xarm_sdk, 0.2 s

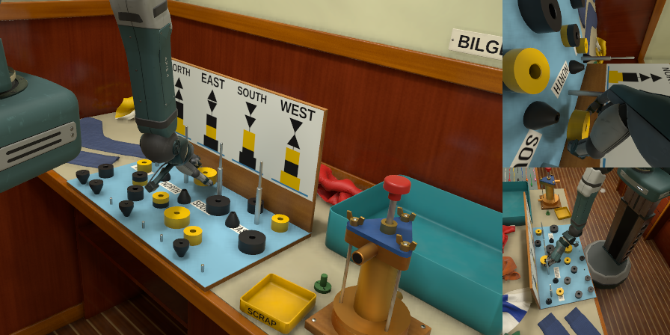R 693 65 878, 58 -42 -70, 66 74 11, 32, tips 15 15 124, 15 79 125, 6 44 69. Camera -267 -483 1400, 83 37 -41, 43 -90 6
arm.set_servo_cartesian([692.9, 64.6, 877.9, 171.1, 45.0, 132.0])
arm.set_gripper_position(280)
arm.move_thumb(15.3, 14.5, 124.1)
arm.move_index(14.9, 78.6, 125.1)
arm.move_middle(6.4, 43.8, 69.0)

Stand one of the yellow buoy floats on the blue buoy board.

arm.set_servo_cartesian([693.5, 64.8, 928.8, 171.2, 45.1, 131.9])
arm.set_gripper_position(151)
arm.move_thumb(16.0, 28.6, 122.2)
arm.move_index(16.1, 64.9, 123.2)
arm.move_middle(6.4, 43.8, 67.0)
